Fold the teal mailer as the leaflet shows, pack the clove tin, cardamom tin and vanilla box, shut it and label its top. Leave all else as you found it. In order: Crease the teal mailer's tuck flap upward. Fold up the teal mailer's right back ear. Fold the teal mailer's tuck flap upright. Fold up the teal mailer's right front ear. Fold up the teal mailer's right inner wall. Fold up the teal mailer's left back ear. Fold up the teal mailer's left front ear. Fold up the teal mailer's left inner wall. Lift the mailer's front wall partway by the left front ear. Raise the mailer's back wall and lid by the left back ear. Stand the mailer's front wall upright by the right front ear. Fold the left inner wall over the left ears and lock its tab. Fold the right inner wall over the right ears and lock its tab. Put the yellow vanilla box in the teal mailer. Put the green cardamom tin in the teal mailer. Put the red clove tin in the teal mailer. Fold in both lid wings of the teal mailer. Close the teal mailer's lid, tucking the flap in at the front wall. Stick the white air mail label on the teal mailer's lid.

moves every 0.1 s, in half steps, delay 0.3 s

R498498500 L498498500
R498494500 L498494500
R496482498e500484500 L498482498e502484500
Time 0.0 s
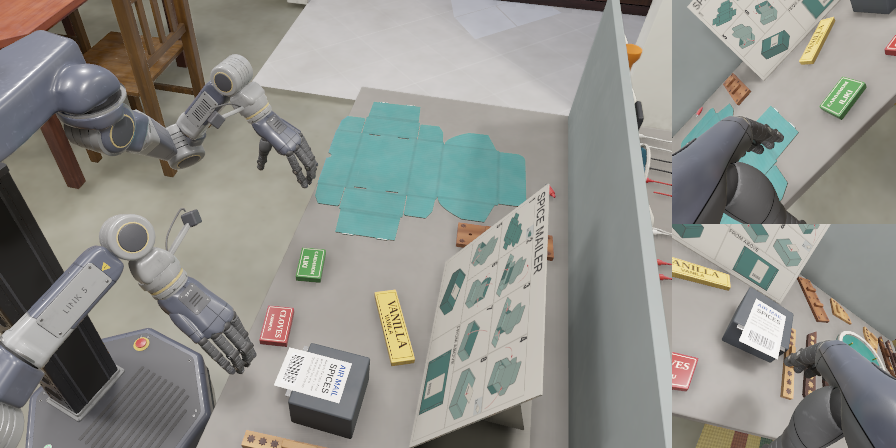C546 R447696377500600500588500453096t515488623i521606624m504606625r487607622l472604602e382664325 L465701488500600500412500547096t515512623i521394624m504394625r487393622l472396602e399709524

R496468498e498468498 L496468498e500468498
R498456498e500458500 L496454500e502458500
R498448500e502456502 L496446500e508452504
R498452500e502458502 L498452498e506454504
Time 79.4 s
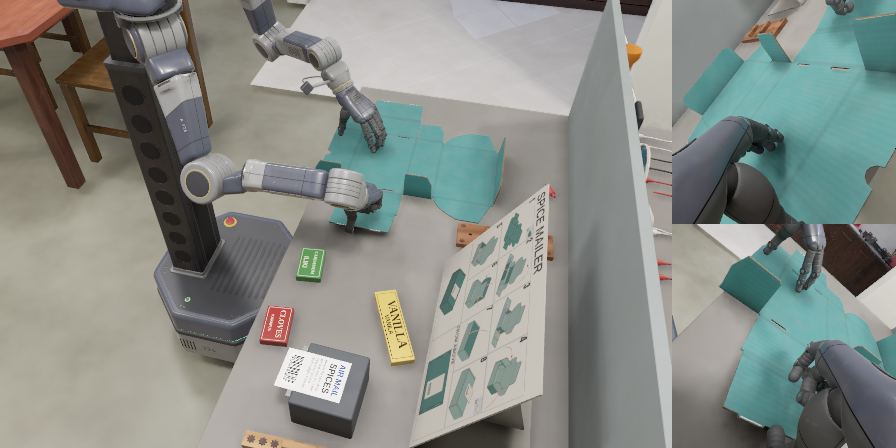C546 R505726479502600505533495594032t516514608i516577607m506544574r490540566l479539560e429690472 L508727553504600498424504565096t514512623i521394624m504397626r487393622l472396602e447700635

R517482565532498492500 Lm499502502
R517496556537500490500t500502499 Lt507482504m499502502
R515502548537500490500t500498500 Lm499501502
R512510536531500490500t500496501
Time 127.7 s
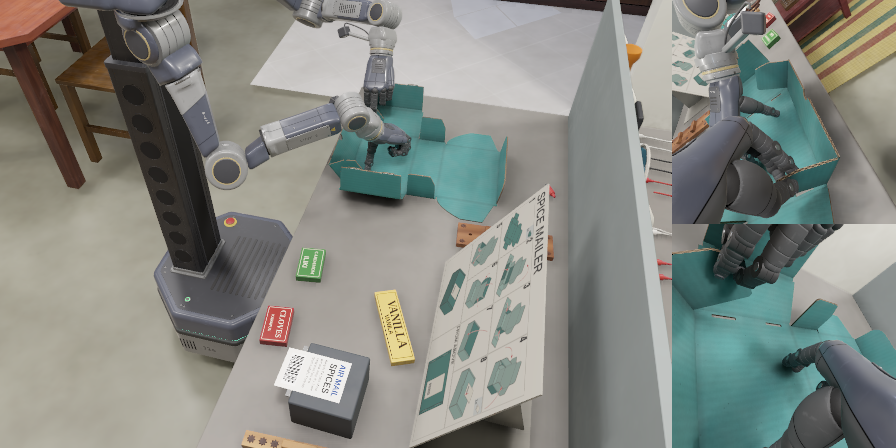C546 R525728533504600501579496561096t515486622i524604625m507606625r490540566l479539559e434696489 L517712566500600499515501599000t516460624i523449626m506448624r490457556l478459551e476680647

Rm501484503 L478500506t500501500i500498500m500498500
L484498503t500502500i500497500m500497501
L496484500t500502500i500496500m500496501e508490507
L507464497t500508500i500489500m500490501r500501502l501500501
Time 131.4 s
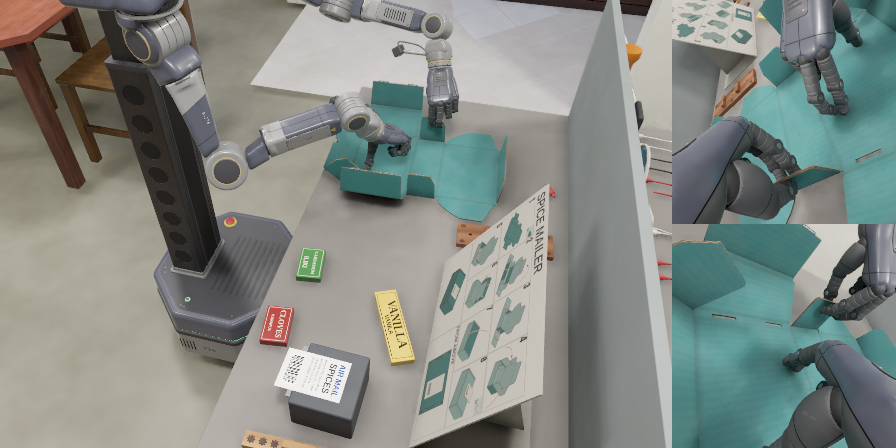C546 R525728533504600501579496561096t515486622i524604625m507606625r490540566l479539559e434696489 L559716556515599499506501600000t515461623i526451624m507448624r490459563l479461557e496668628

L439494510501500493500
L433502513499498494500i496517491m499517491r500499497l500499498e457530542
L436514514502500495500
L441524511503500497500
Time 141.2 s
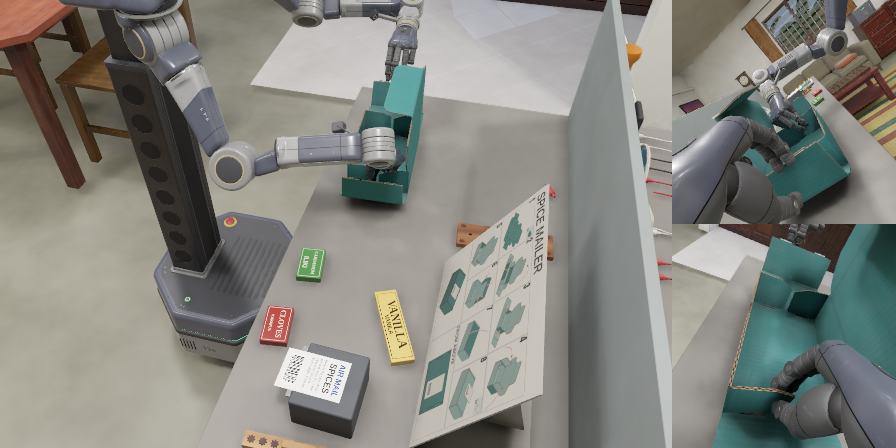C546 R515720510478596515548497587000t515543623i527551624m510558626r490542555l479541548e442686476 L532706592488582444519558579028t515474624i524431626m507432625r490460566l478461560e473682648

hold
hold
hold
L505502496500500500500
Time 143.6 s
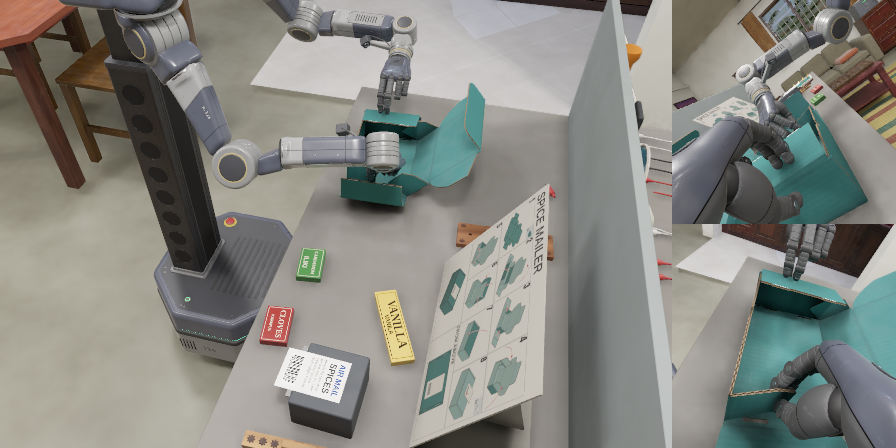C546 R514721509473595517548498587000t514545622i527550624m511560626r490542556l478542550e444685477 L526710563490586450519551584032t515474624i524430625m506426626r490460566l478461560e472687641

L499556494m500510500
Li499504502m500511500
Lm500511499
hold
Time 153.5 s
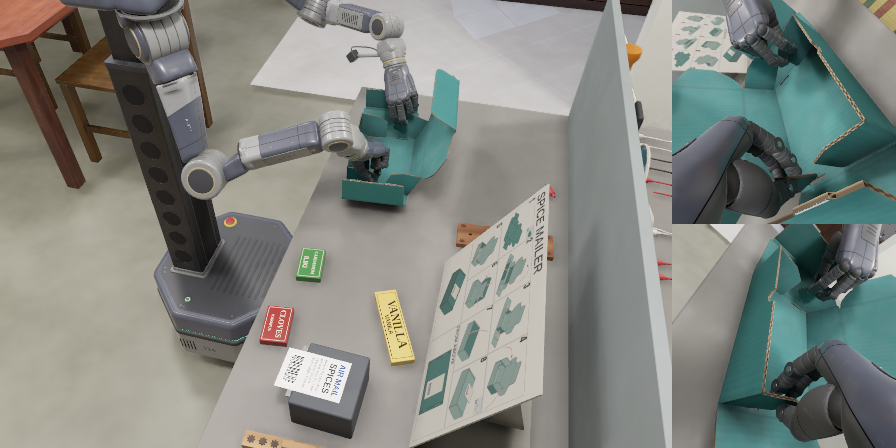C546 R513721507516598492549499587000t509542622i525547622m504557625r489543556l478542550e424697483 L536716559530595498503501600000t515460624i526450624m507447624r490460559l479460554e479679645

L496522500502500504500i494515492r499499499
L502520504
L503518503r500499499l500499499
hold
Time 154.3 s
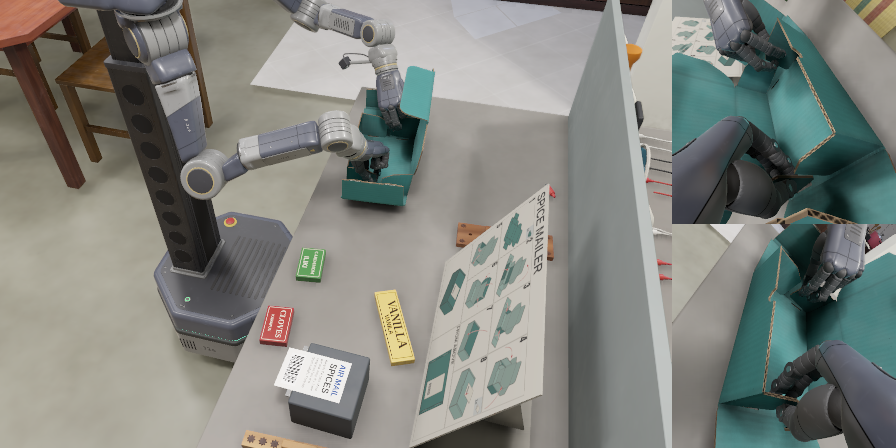C546 R513721507516598492549499587000t509542622i525547622m504557625r489543556l478542550e424697483 L532719558533594498504501600000t514460623i521449624m505448623r490458556l478459551e475683645

R499516489519478509500 L502524504
R501516488523478512500 L502524504t506466481i499515492m500516492
R502514490523476516500
R502516490522478519500
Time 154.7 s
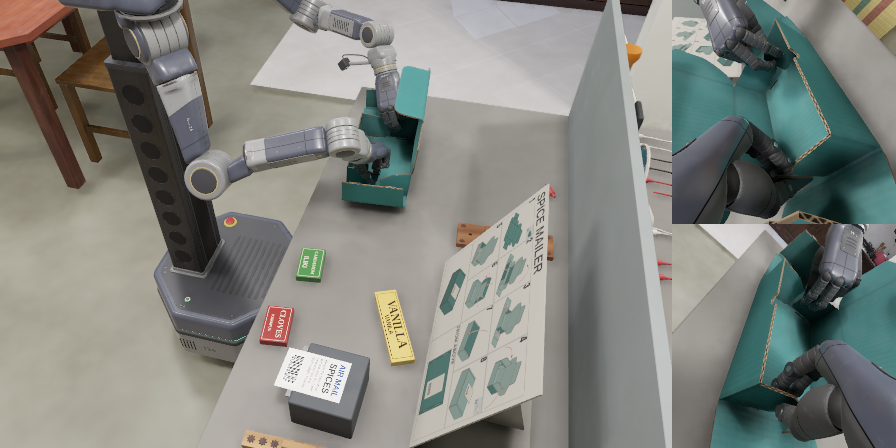C546 R513721507513599501539494592000t510542623i526549624m504556625r489543556l478542550e427695480 L532720558533594498504501600000t514460623i521449624m505448623r489457555l478458551e474683645

R502516490521482521500 L504520505
R504514494513488525500t508532482i492483491
R503516497506494523500
R501520497504498518500t507531483i492480490
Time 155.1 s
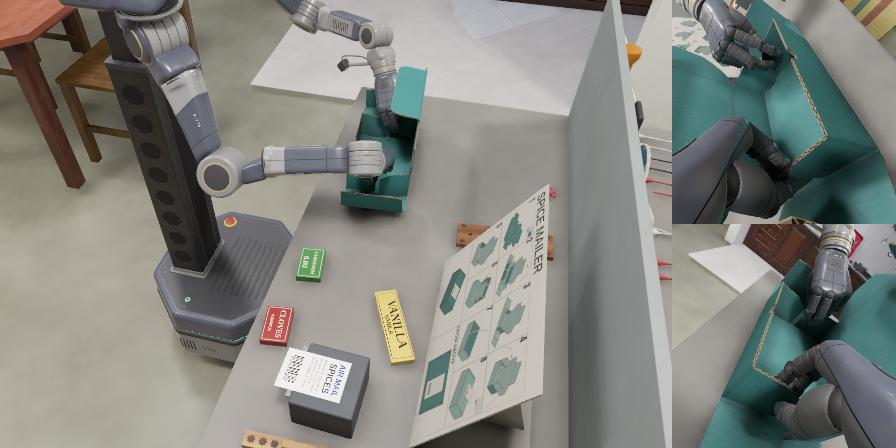C546 R514721506496598522525480595000t512544622i527553625m504556625r490543556l478542550e438688475 L531721558533594498504501600000t513460623i519448624m504448622r489457555l478458551e473684645

R499524498501500513500
R497528499499500507500t508531483i494481491
R496534500
R496538500
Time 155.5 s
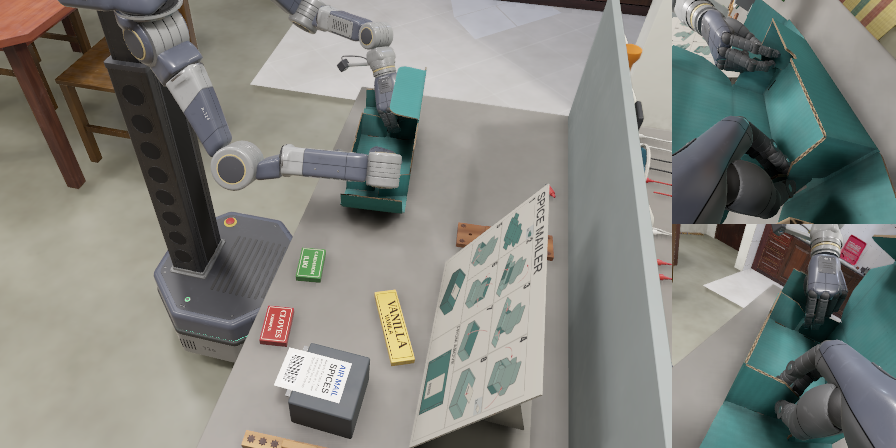C546 R514721505484595526525478594000t512545622i524554626m504557625r490543556l478542550e444684475 L531721558533594498504501600000t513460623i519448624m504448622r489457555l478458551e473684645

R493542499
R493542499
hold
hold
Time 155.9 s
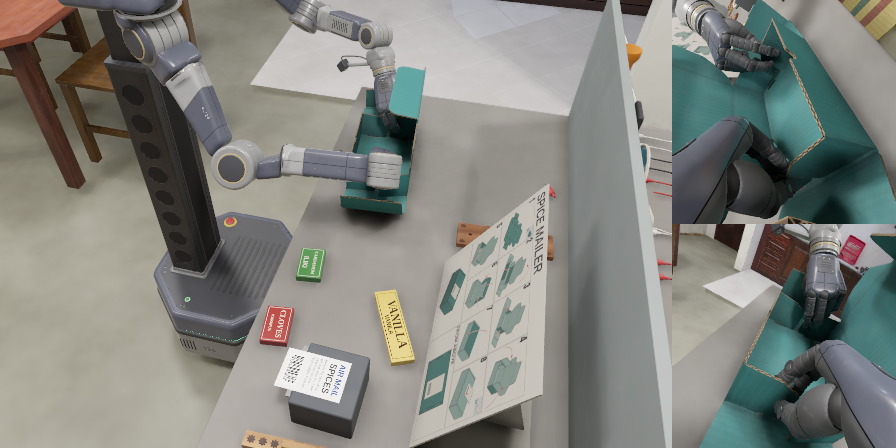C546 R514721505485595526525478594000t512545622i528554625m504557624r490543556l478542550e445683475 L531721558533594498504501600000t513460623i519448624m504448622r489457555l478458551e473683645

L503512501501498502500t503482493i501509496m501509497
L497506499500500500500t501500500i501500500m500501500
L499504498t500501500i499498500m500499500
L499498498t500502500i498497500m499497500
L500484500501502511500t501502499i499496500m499496500
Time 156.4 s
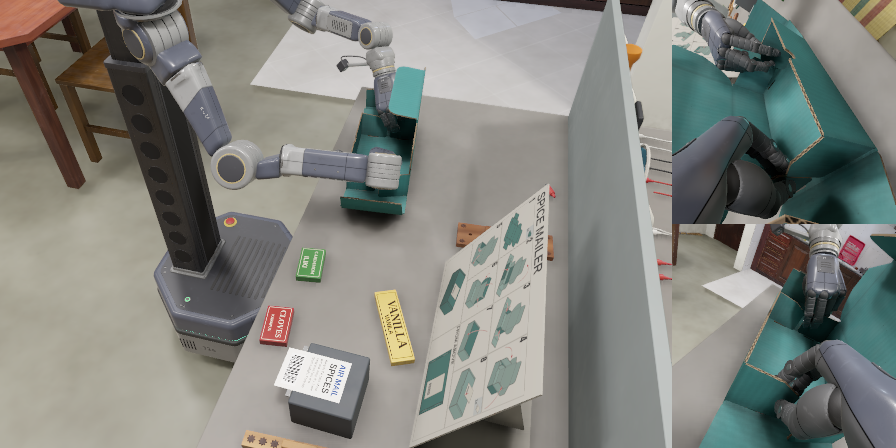C546 R514721505485595526525478594000t512545622i528554625m504557624r490543556l478542550e444684475 L531721558534594498504501600000t513460623i520448624m505448622r489457555l478458551e473684645

L501466502499504518500t501508500i500491501m500491501r500501502l500501501
L501448506498506525500t501511501i502488501m501488502r501504504l501503503
L495432509498508529500t501510501i503490501r500501505l501502505e546454505
L485420511498512529500i503494500m501495501r500501503
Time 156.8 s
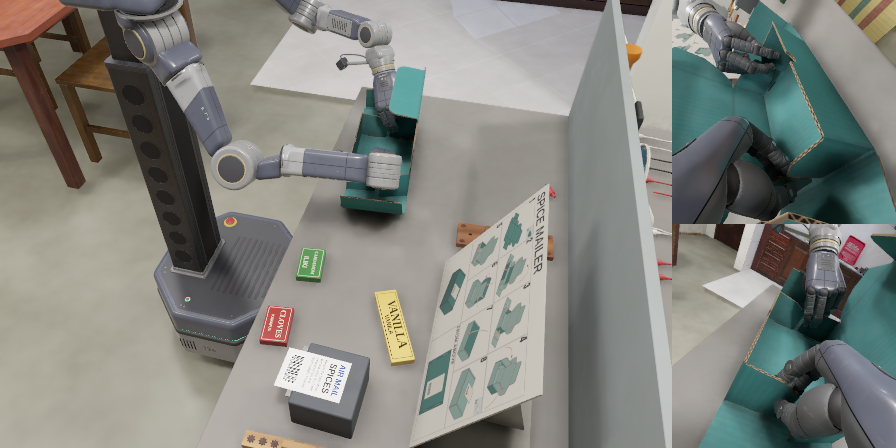C546 R514721505485595526525478594000t513545622i528554625m504557624r490543556l478542550e444684475 L531719558531595497505501600003t513463624i519445624m504444623r489457555l478458551e474683646

L476418515497514528500t501502500i503497500m501498501r500500506
L476428529490512522500l500500502
L481446546482510517500r500500504
L494474558473508513500r500500502l500500502
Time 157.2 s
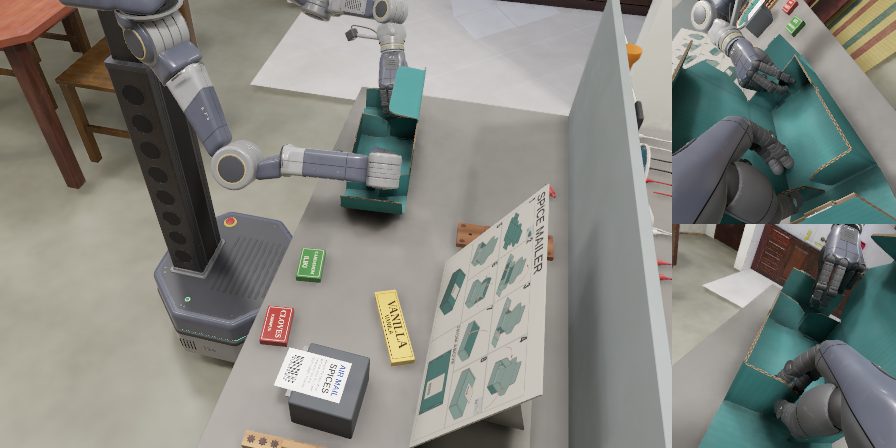C546 R514721505485595526525478594000t513545622i528554625m504557624r490543556l478542550e444684475 L528705561511599494511504599026t514474624i522433625m505433625r490459560l478461555e482674647

L506500561469504510500
L512518560468500508500l501500502e448534515
L512528556468500506500e451532509
L512538550468500506500e460532499
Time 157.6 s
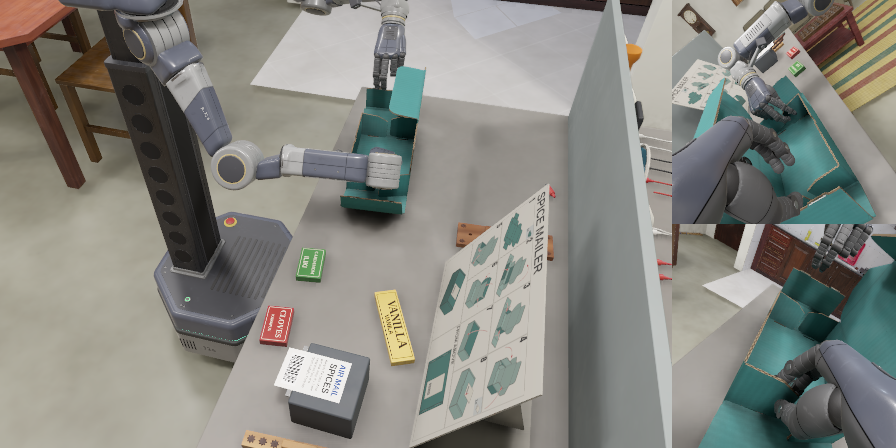C546 R514721505485595526525478594000t513545622i528554625m504557624r490543556l478542550e444684475 L523693572497597477518523596028t515475624i524432625m506432626r490460566l478461558e476677652

L510550542468500508500e468530488
L510568531468500508500e476530480
L507582521469500505500e485526476
L504576509476500505500e496518478
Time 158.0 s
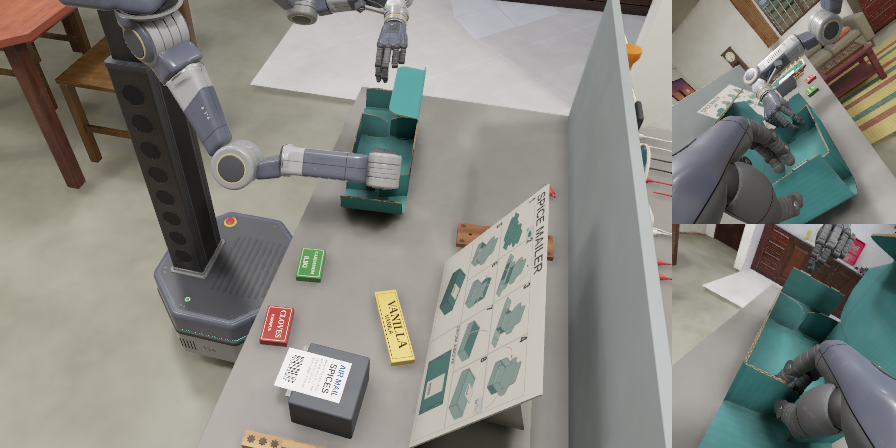C546 R514721505485595526525478594000t513545622i528554625m504557624r490543556l478542550e444684475 L525698582493590456516545588028t515475624i524432625m506432626r490460566l479461559e468682653

L502560504484500503500
L502534499
L503510497498500501500
hold
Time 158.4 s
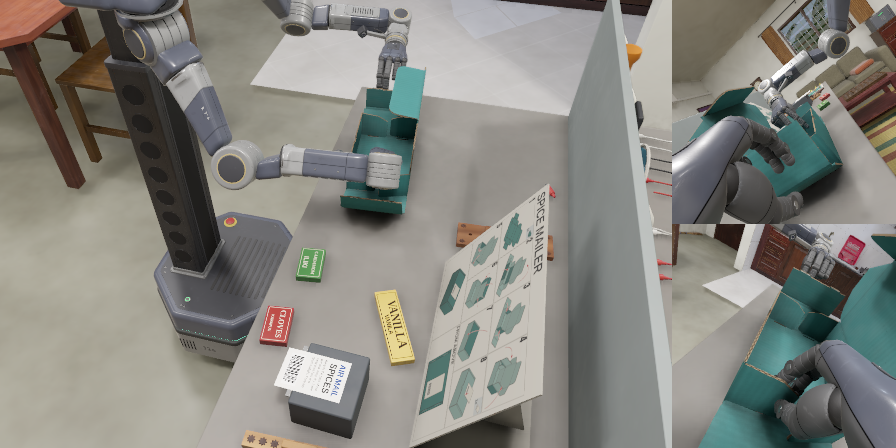C546 R514721505485595526525478594000t513545622i528554625m504557624r490543556l478542550e444684475 L526713587489576436513565575028t515475624i524432625m506432626r490460566l479461559e465687648

hold
hold
hold
L504502498
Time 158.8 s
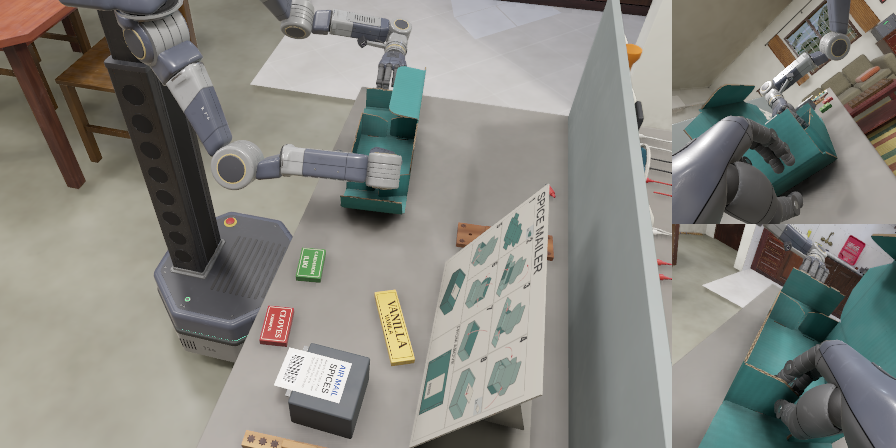C546 R514721505485595526525478594000t513545622i528554625m504557624r490543556l478542550e444684475 L526717587488574433513568572028t515475624i524432625m506432626r490460566l479461559e465688646

L505502497
hold
hold
hold
L501506488
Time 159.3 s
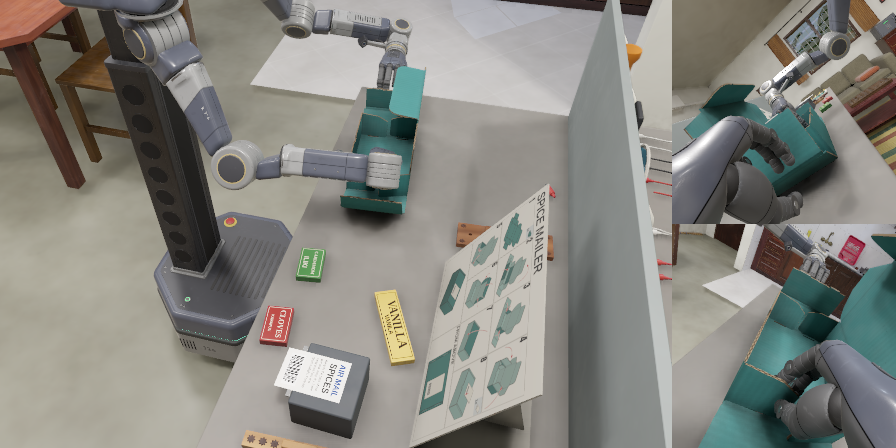C546 R514721505485595526525478594000t513545622i528554625m504557624r490543556l478542550e444684475 L526717587488574434513567573028t515475624i524432625m506432626r490460566l479461559e466688646

L501508478
L497496470
L497482469
L496478467
L496478462
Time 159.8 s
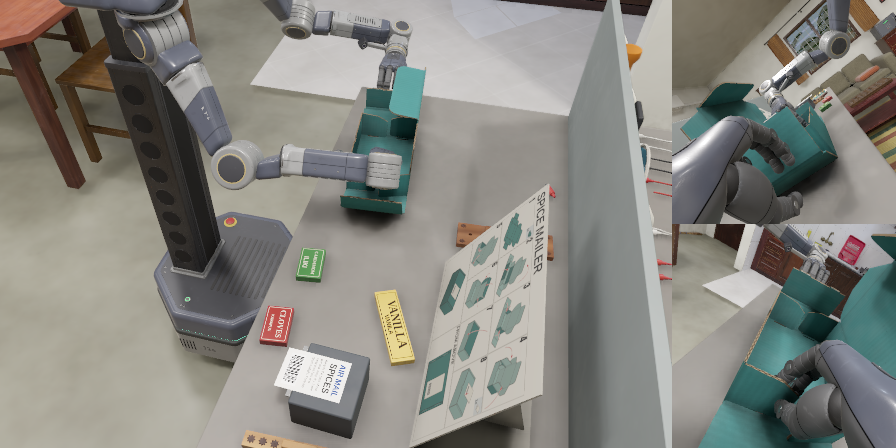C546 R514721505485595526525478594000t513545622i528554625m504557624r490543556l478542550e444684475 L526717585488574434513567573028t515475624i524432625m506432626r490460566l479461559e466688646

L495482460
L495486460e501502497
L494490459i500499500
L495494460m500499500
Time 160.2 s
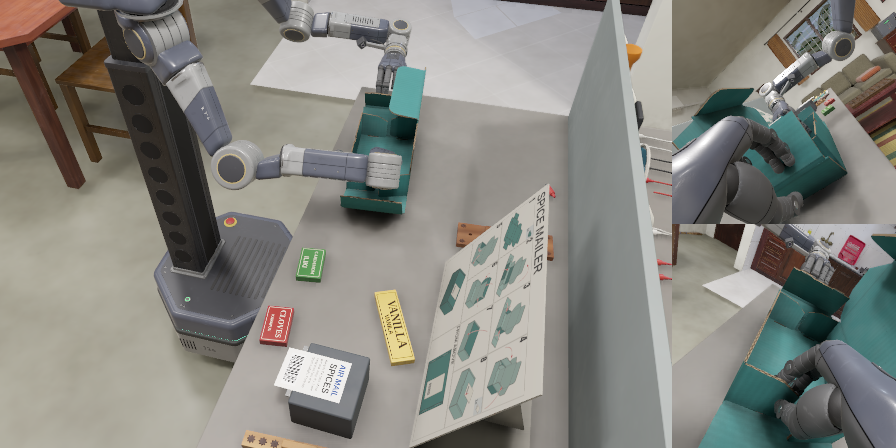C546 R514721505485595526525478594000t513545622i528554625m504557624r490543556l478542550e444684475 L525713578488574434513567573028t515475624i524432625m506432626r490460566l479461559e464690644

L496498473
hold
hold
hold
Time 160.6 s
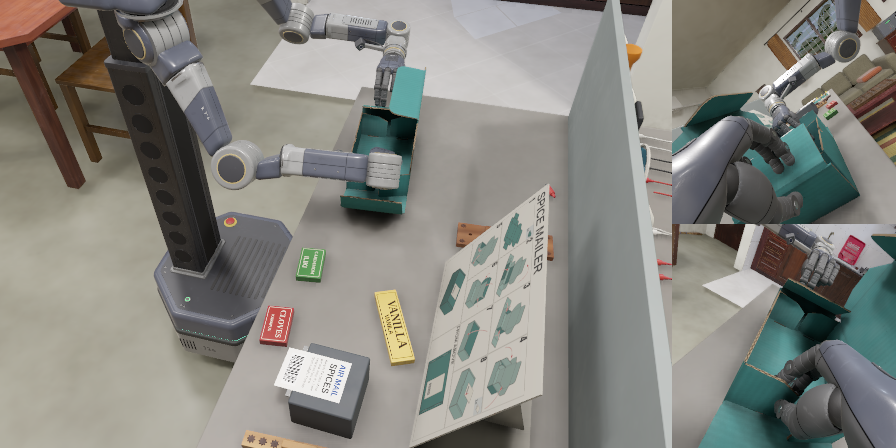C546 R514721505485595526525478594000t513545622i528554625m504557624r490543556l478542550e444684475 L523710570488574434513567573028t515475624i524431625m506433625r490460566l479461559e464691643

L500502487
L499500474502502499500
L497502469504502500500
L496506467511500499500
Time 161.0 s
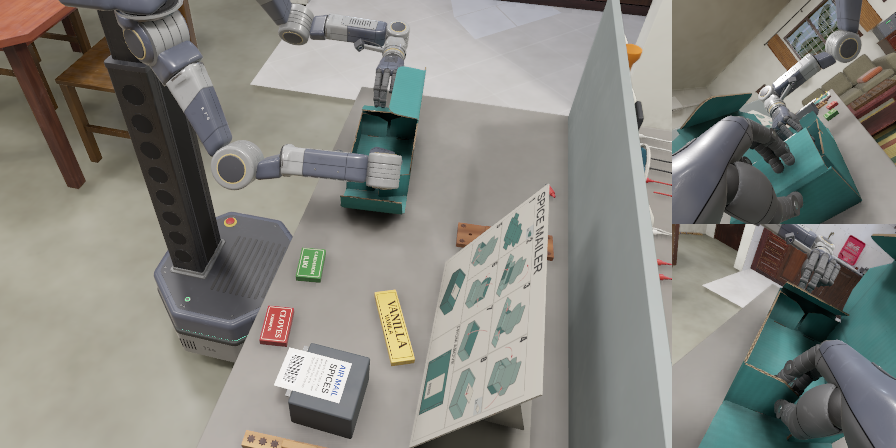C546 R514721505485595526525478594000t513545622i528554625m504557624r490543556l478542550e444684475 L523710569488574434513567573028t515475624i524431625m506432625r490460566l479461559e464691642

L497510470521500497500
L498514477531500495500
L501518482534500493500m500501500e517482514
L500520485536500492500
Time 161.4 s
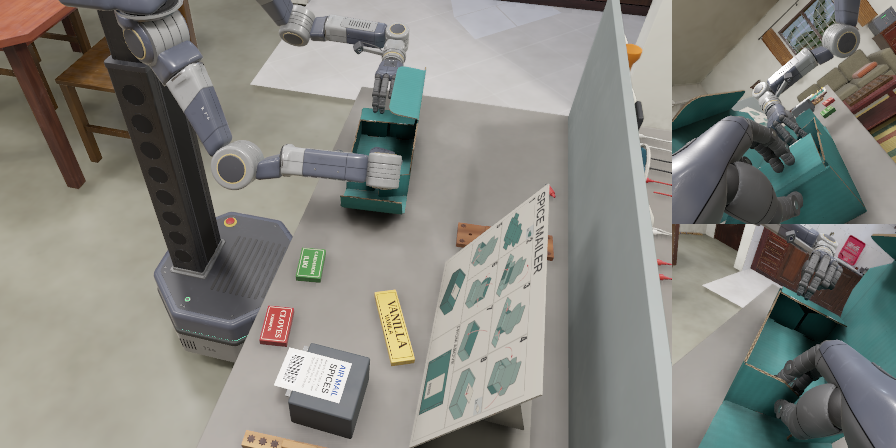C546 R514721505485595526525478594000t513545622i528554625m504557624r490543556l478542550e444684475 L522710563488578438514563577028t515475624i524431625m506431625r490460566l479461559e465691641

L501524488537500494500m500502500
R493542499 L501524488535500495500
L500516491522500496500
hold
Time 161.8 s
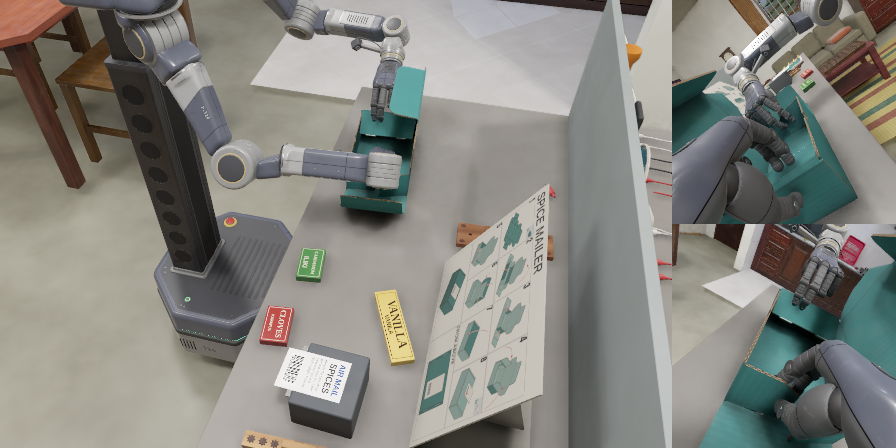C546 R514721506485595526525478594000t513545622i528554625m504557624r490543556l478542550e444684475 L522714561493592460517540590028t515475624i523432625m506431625r490460566l479461559e469687643

hold
R493540499t507531482 L501508497t500496500i500499500m500499500
R495536498t508532481m501481490 L503510497
R495532498 L502510499498500501500t500496500m500499501
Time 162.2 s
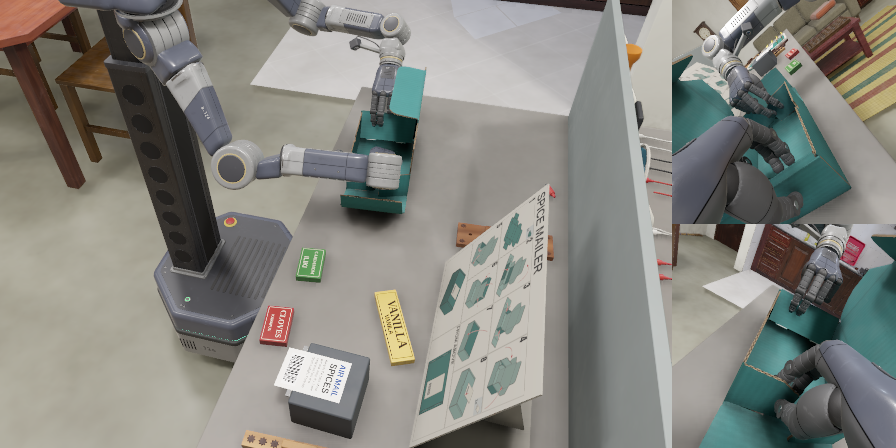C546 R514721506485595526525478594000t513545622i528554625m504557624r490543556l478542550e444684475 L521716560495596472518528594028t515475624i523432625m506432625r490460566l479461559e473685644

R495528498 L503508501496500502500t501487497i499507499m500506499r500500499l500500499
L502508504496500502500t503473490i498515496m499514495r500500497l500500498
L503510505496500502500t504463482i498521493m499519491l501500497
L503508505495500503500t504467484r500500497
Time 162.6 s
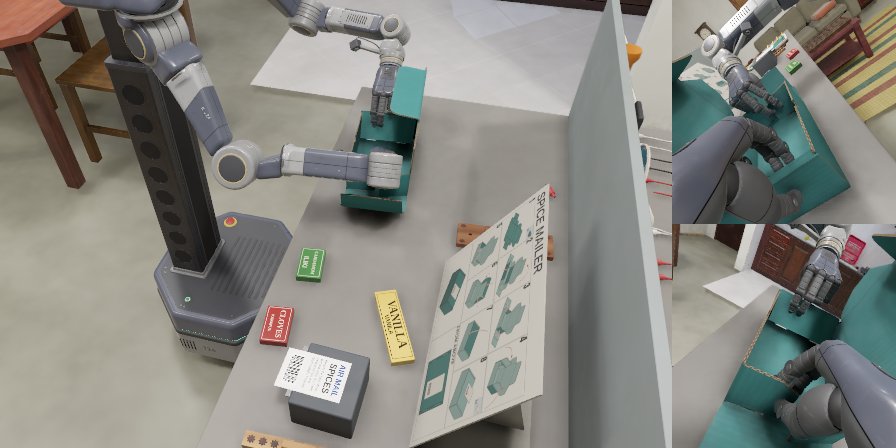C546 R514721506484595526525478594000t513545622i528554625m504557624r490543556l478542550e445684475 L522716560495596471518529594026t515472624i524431625m506431625r490460566l479461559e472685644

L501504502i498515495m500514494r500500497l501499498
R495528498 Lt504476488m500514494r500500497l500500498
L500500496497500499500t504475488i498516494m499516494r500500497l500500498
Lt504473487i498517493m498517492r500500497l500500498
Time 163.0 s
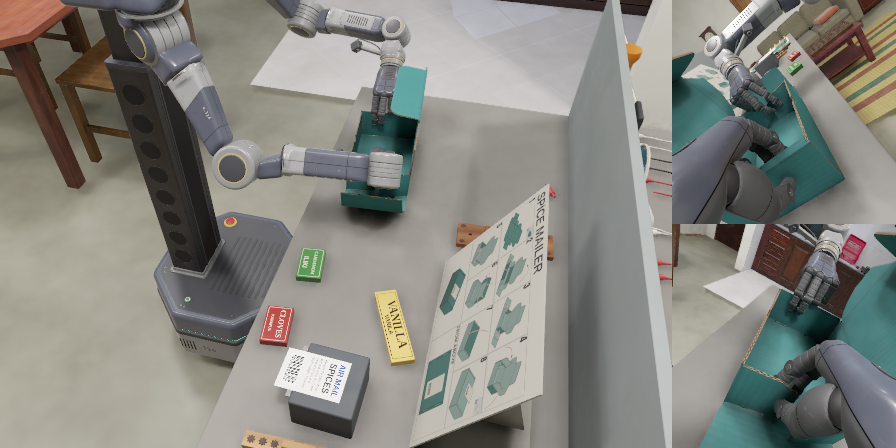C546 R514721506484595526525479594000t513545622i528554625m505557624r490543556l478542550e445684475 L522718562494595469517532593004t515459620i523440623m506440622r490460563l479461556e471686644

hold
Lr500499497l500499498
L501504497t503479491i498512496m500511495l500499498
L501510497503500501500t502484494i498509497m501509496
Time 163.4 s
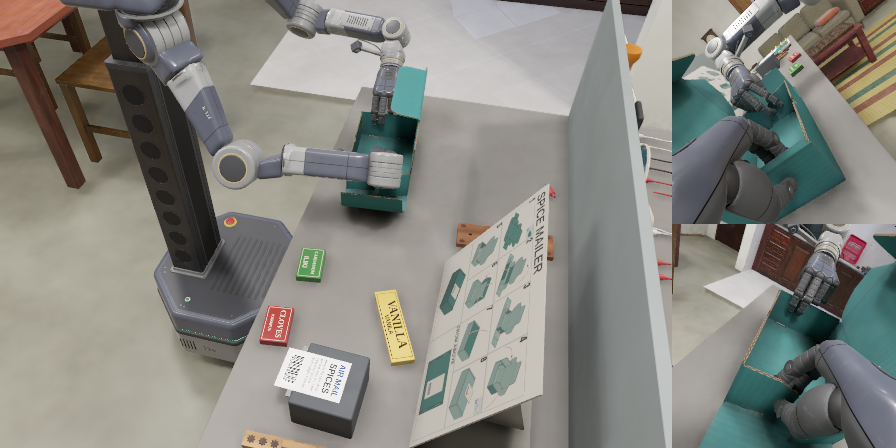C546 R514721506484595526525479594000t513545622i528554625m505557624r490543556l478542550e445683475 L522718562494595468518532593003t515459621i523441624m505441623r490460559l479460554e470686644

L500514496504500500500t501488496i499508497m501508497r499499499l500499499
L500520496506500499500t501491497m500508496
L500524496509500500500t501493498i499507498r499499499
L499528494511500499500t502491497i499505498m500505498r500498499
L499532494508500498500t501492498i499504499m500504499
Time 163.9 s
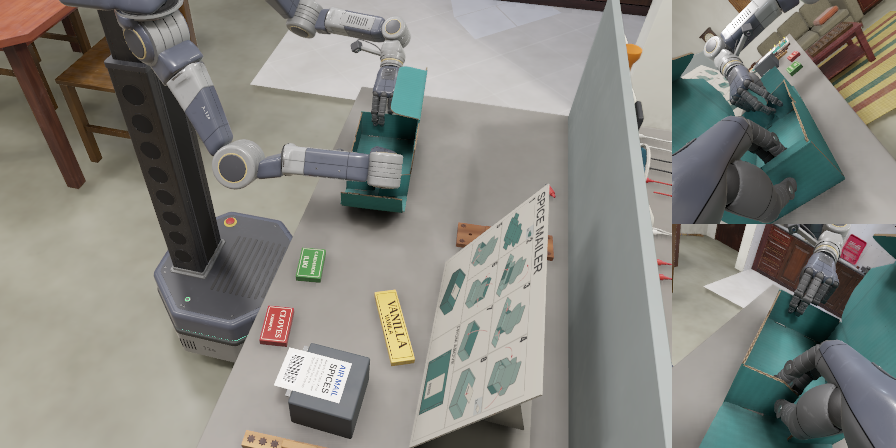C546 R514721506484595526525479594000t513545622i528554625m505557624r490543556l478542550e445683475 L522718562495595469518531593004t515459622i523441624m506440624r490459557l478459551e471686644

L500534496507500501500t501493498e502500499
L499536494507500501500
L499538494t501495499m500504499
L499540494i500504499
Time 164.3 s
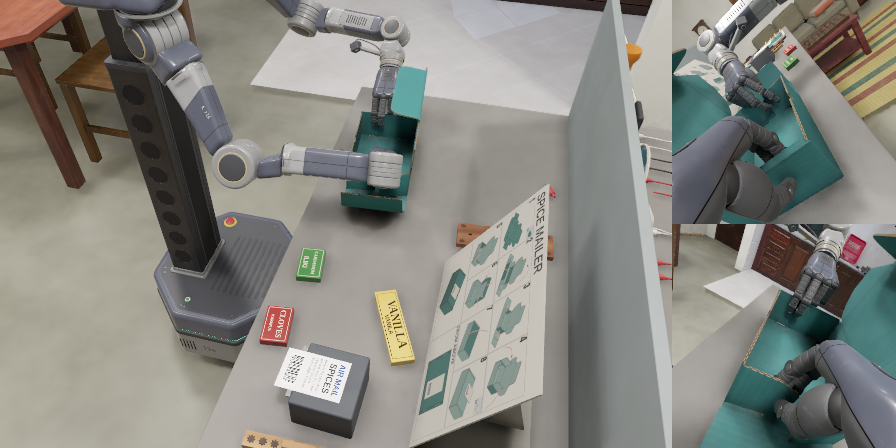C546 R514721506484595526525479594000t513545622i528554625m505557624r489543556l478542550e445683475 L522719562496596473518527595004t515459621i523440624m506440623r490457556l478459551e472686644

L499542494
hold
Li499504499
hold
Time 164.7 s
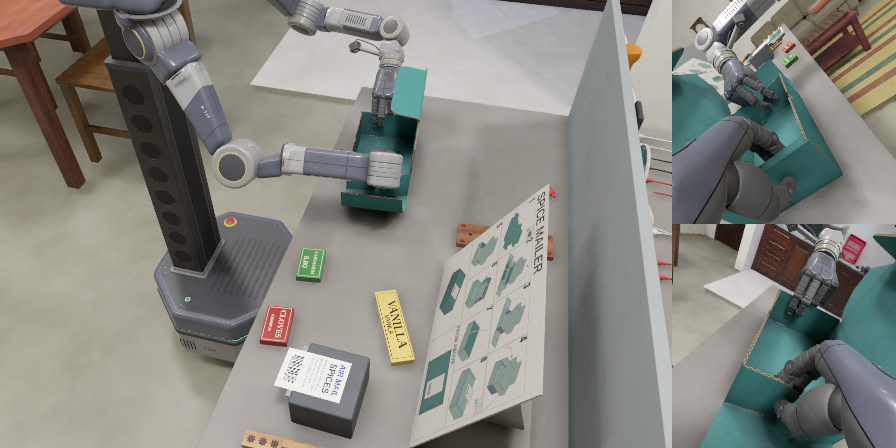C546 R514721506484595526525479594000t512545622i528554625m505557624r489543556l478542550e445683475 L522719562497597474518526595004t516458621i523440624m506439623r490457556l478459551e472685644

hold
L499544494
L499546494
L499548494
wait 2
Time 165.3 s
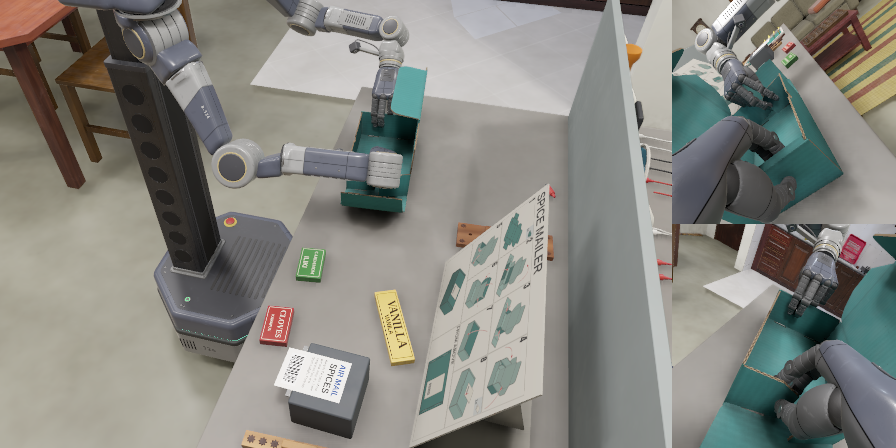C546 R514721506484595526526479594000t512545622i528554625m505557624r489543556l478542550e445683475 L522719562498597474518526595004t516458621i523439624m506439623r490456556l478459551e472685644

L499538494t501492498i499506498m500506498r500501500
L500528496503500507500t502481492i498512496m499512496r500501501l500500501
L500518496497500508500t504473486i497517493m499516493
L501510497492500506500t504473485
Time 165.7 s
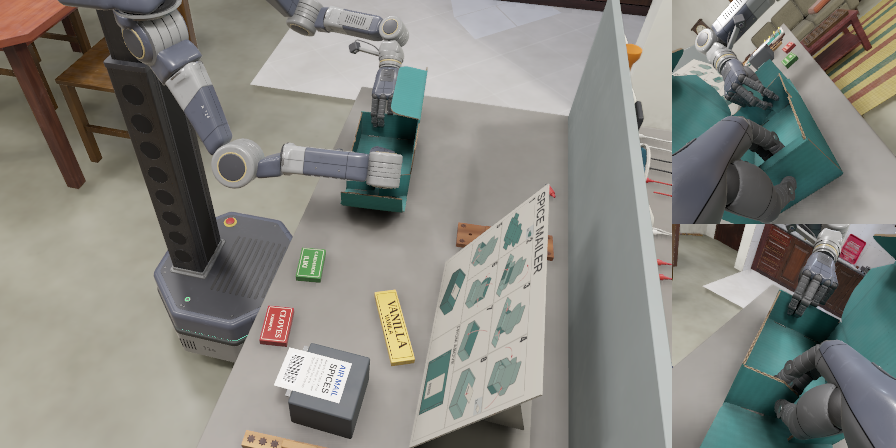C546 R514721506484595526526479594000t512545622i528554625m505557624r489543556l478542550e445683475 L522719562498596474518526595004t516458620i523439625m506439623r490456556l478459551e472685644

L500510496t504473485i498517493m499516492r500500499l500500499
hold
Lm498517492
hold
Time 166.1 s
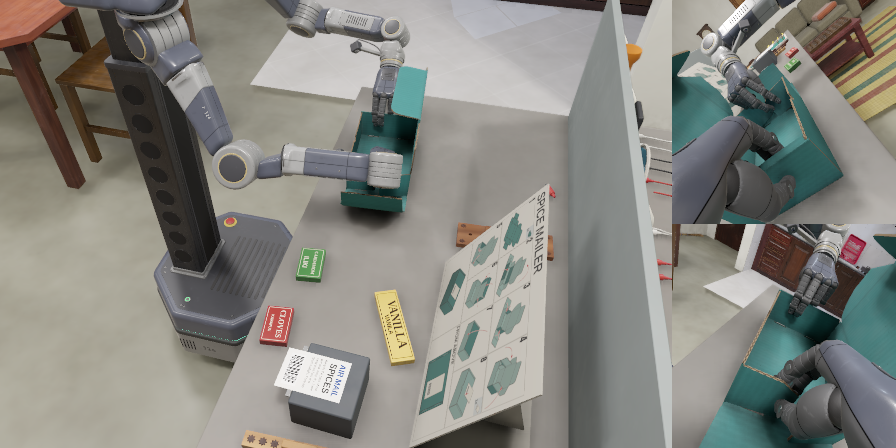C546 R514721506484595526525479594000t513545622i528554625m505557624r489543556l478542550e445684475 L522719562495595470518530594002t516457620i522439624m507439624r490457557l478459552e471686644

Lt504476488i498516494m499515493r500499499
L501514493503500501500t503482492i499512495m501512495
L500520491506500499500t503486494i499510496m501510496
L500526491509500500500t502489496i499509497m501509497
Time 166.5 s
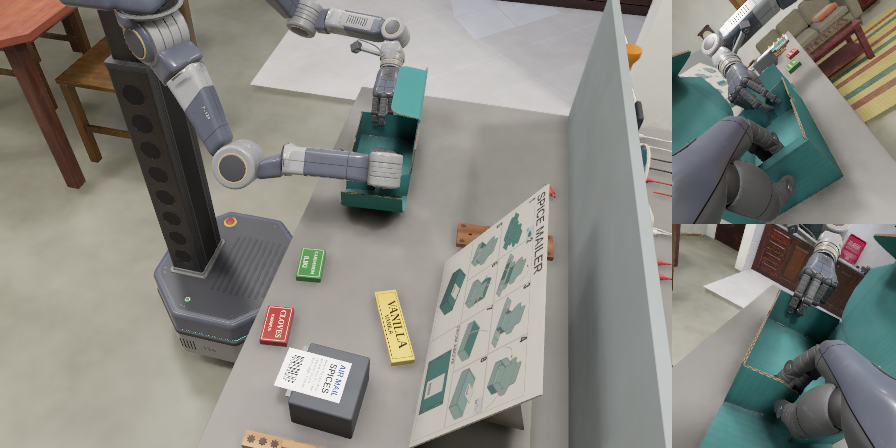C546 R514721506484595526525479594000t513545622i528554625m505557624r489543556l478542550e445683475 L522719562495595470518530594002t515457620i523439625m504439624r490457556l478459551e471686644

L498530492509500500500t501491497i499507497m500507497
L498534492509500500500t501493498i499507498m500506498
L498538492t501494498i499506498
L498540492t500495499
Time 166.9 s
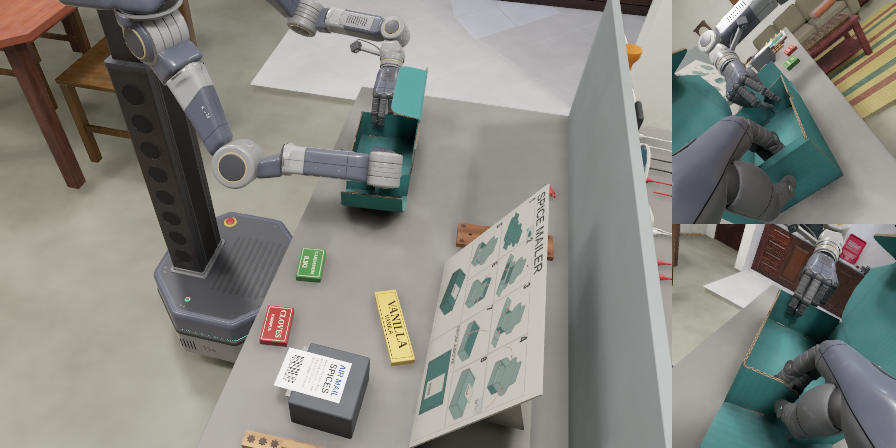C546 R514721506484595526526479594000t513545622i528554625m505557624r489543556l478542550e445683475 L522719562496596473518527595003t516457620i524439625m507439624r490457555l478459551e472686644

L498544492i499505499m499505499
hold
L499546494t500496500
hold
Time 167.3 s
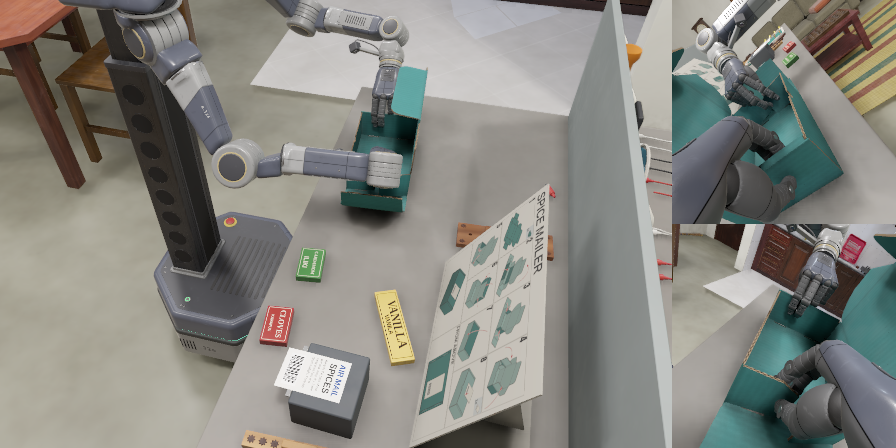C546 R514721506484595526526479594000t512545622i528554625m505557624r489543556l478542550e445683475 L522719562498596474518526595004t516458621i524439624m507439624r490457555l478459551e471686644

hold
L499536494t501493498i499507498m500507498r500500501
L499528494505502506500t502481491i498513495m499513494r500501502l501500501
L500518496499502507500t504473485i497518492m499517491r500501501e502500499
L500510496492500506500e496502500
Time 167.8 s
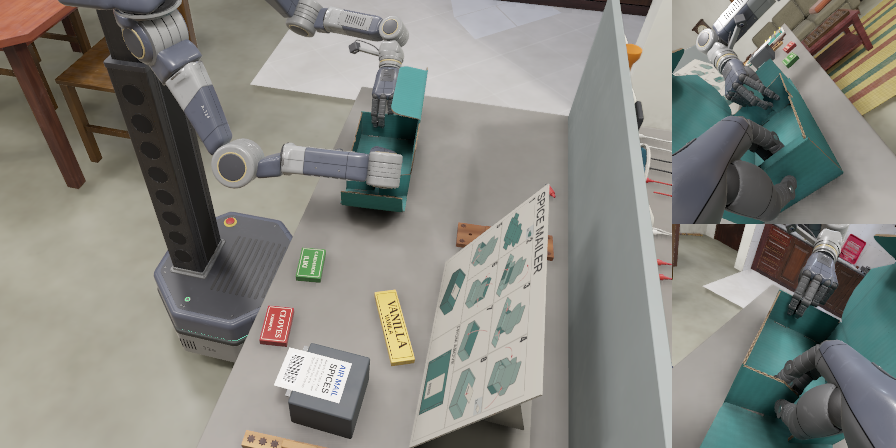C546 R514721506484595526526479594000t512545622i528554625m505557624r489543556l478542550e445683475 L522719562498596473518527595004t516457621i524439625m506439624r490457555l478459551e471686644

Lm499517492r499499500
L499508494499500503500l500500499
hold
hold
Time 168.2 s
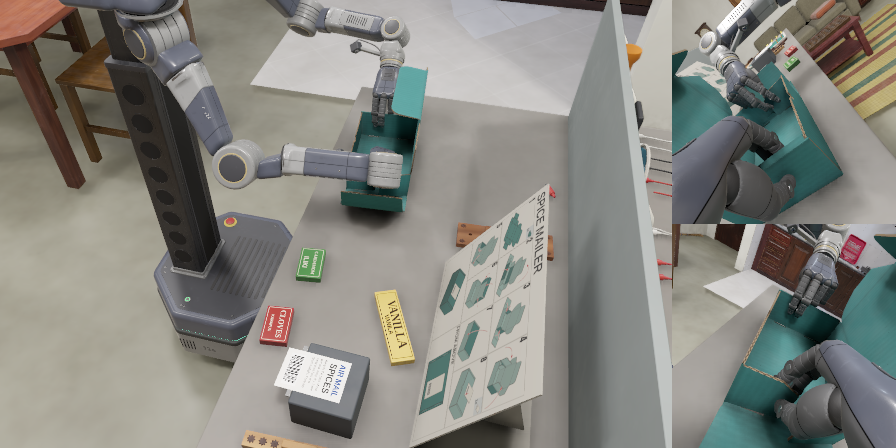C546 R514721506484595526525479594000t513545622i528554625m505557624r489543556l478542550e445684475 L522719562496595470518530594002t516456620i523439625m506439624r490458556l478459551e471686644

L498514492505500502500t504476487i498516493m500516492
L499520489509500500500t503482491i499513495m500513494
L499526489509500500500t502486494i499511496m500511495
L498532490509500500500t502489496i499509497m500509496
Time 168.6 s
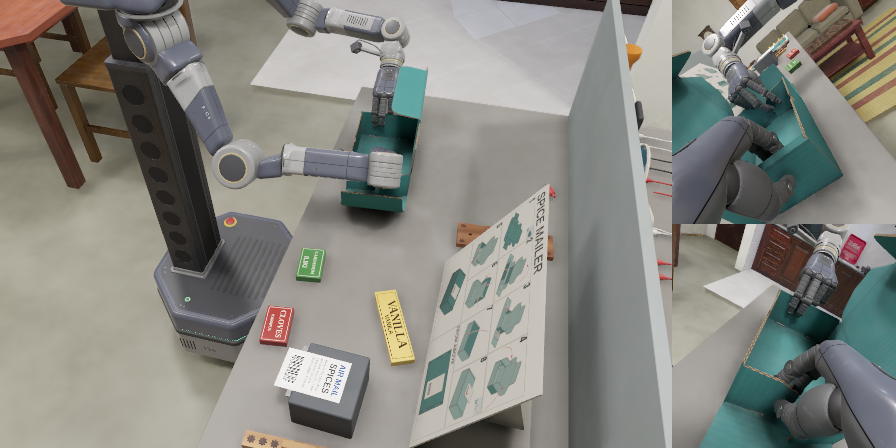C546 R514721506484595526525479594000t513545622i528554625m505557624r489543556l478542550e445683475 L522719563495595470518530594002t516456620i523439625m505439624r490457556l478459551e471686644

L498536492t501491497i499508497m500508497
L498540492t501493498i499507498m500507498
L498544492t501494498
L498546492t500495499i499506498m500506498
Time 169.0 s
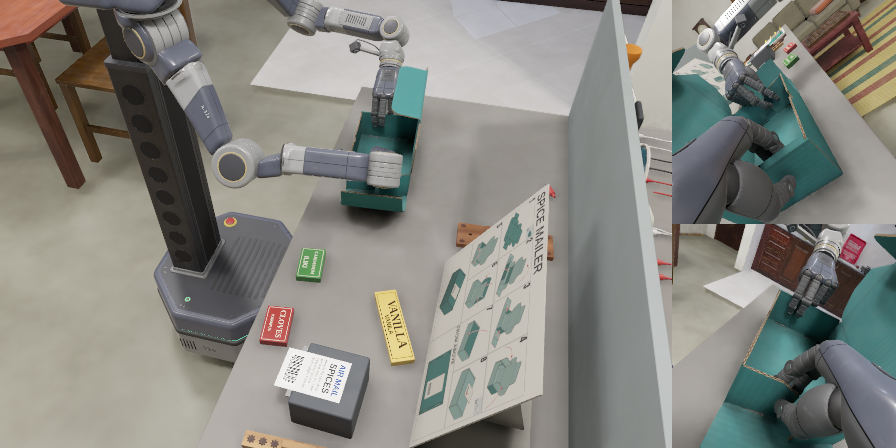C546 R514721506484595526526479594000t512545622i528554625m505557624r489543556l478542550e445683475 L522719562497596473518527595003t516457620i524439625m506439624r490457555l478459550e472685644

L498548492
L498550492t500496499
Lm500505498
Li499505498
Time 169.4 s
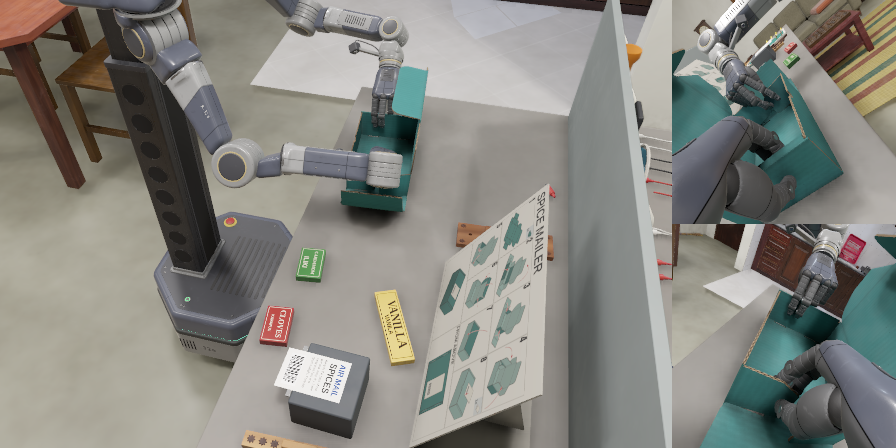C546 R514721506484595526526479594000t512545622i528554625m505557624r489543556l478542550e445683475 L522719562498596472518527595004t516457620i524439625m506439624r490457556l478459550e471685644

Lt500496500i499505499
hold
L498548492t500493498i499507498m499507497l501500501
L498538492t502481492i498513495m499513495r500500501
L499528494t504473486i497518493m499517492
L499518494502502508500t504473486m499518492
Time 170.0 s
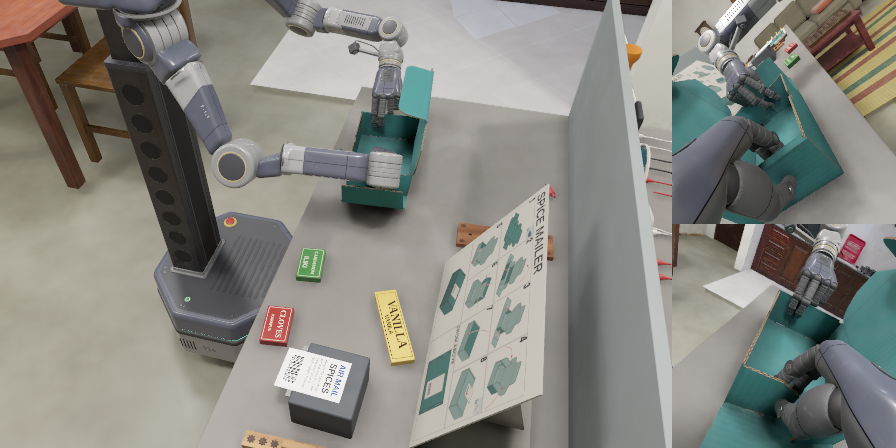C546 R514721506484595526526479594000t512545622i528554625m505557624r489543556l478542550e445683475 L522719562499596472518528594004t516457620i524439625m506438624r490457556l478459551e471686644

L500510496494502507500t504474485
L500510496i497518492
Lr500500499
L499508494501500502500
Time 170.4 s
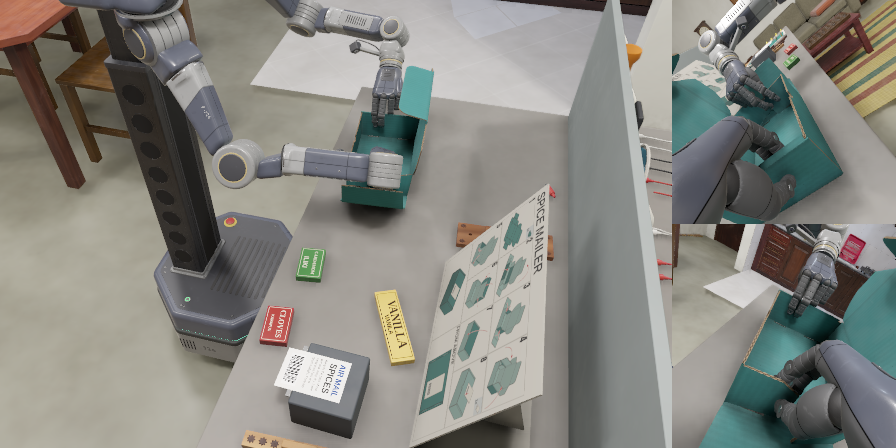C546 R514721506483595526526479594000t513545622i528554625m505557624r489543556l478542550e445683475 L522719562497596471518529594002t516456620i523439625m506439624r490457556l478459551e471686644

hold
L499510494t503476487i498517493m500516492
L498516492505500502500t502482492i499513495m500513494l500499499
L498522492509500500500t502487494i499511496m499510495
L498528490509500500500t501489496i499509497m498509496
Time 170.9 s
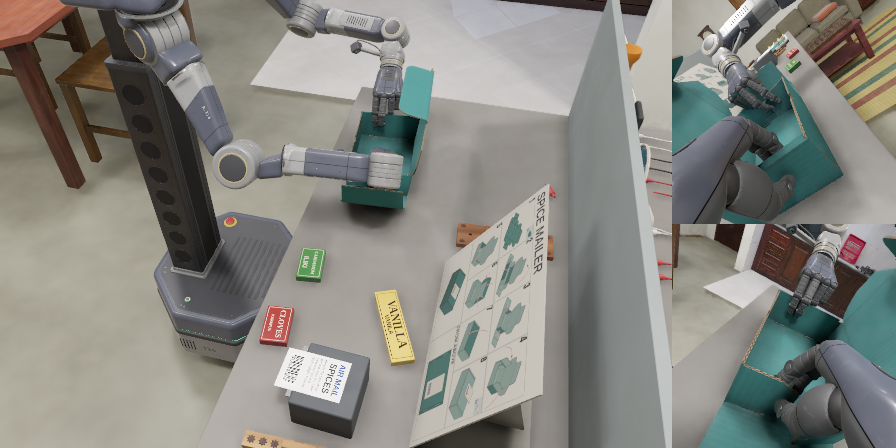C546 R514721506483595526526478594000t513545622i528554625m505557624r489543556l478542550e445683475 L522719563496595470518530594002t516456620i522439625m506439625r490457556l478459551e471686644

L498534492510500502500t501491497i499508497m499508497
L498540492t501493498i499507498m500507498
L499544494t501494498i499506498m500506497
L498548495
